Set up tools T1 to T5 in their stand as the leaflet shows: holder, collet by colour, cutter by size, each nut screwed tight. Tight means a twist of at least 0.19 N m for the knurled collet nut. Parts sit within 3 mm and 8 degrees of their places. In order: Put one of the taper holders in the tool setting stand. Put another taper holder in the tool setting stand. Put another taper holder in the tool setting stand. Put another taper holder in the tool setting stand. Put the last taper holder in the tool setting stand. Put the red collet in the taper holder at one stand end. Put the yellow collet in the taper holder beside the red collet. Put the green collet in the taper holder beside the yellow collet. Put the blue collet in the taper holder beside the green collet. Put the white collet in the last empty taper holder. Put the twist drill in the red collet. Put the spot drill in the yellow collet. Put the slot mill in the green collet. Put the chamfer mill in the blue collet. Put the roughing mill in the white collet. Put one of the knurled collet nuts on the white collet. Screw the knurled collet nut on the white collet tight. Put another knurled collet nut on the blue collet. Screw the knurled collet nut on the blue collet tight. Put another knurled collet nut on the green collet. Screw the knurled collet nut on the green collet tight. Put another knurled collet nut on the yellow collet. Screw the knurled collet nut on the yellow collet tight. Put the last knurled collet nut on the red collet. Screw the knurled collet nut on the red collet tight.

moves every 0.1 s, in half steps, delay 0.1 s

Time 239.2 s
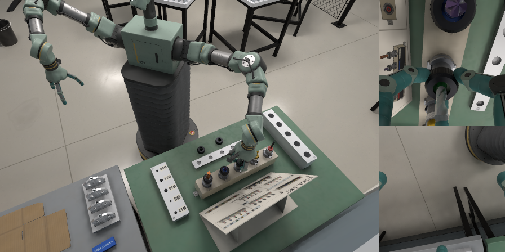C553 R344701457500600500595500468142t500418647i571541647m429541647e329614520 L560727368500600500420500560035t500525646i522487646m478487646e565644435

L499496504500514500500
hold
hold
L500496503500498500500t500492497i491507496m509506496
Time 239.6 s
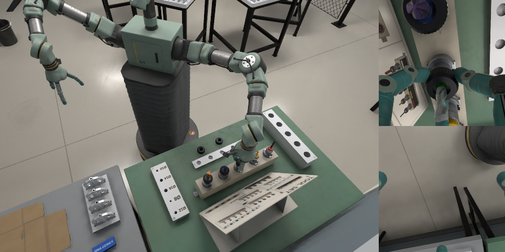C553 R344701457500600500595500468142t500418647i571541647m429541647e329614520 L560727368500600500428500569035t500525646i522487646m477487646e566644435

L500496503500492500500t500497499i497502499m503502499
L500496503500476500500t500501500i501500500m499500500
L499496504499452499500t500502500i502499500m498499500
L500496503499418499500t500503500i502498500m497499500
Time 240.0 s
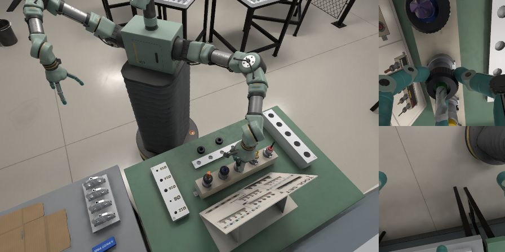C553 R344701457500600500595500468142t500418647i571541647m429541647e329614520 L560727368500600500422500563038t500526647i524487646m477486646e565644435

L500496503500390500500t500504500i503497500m496498500
L500496503500372500500t500504500i503497500m496498500
L500496503500366500500t500503500m498499500e494500494
L497496503500364500500
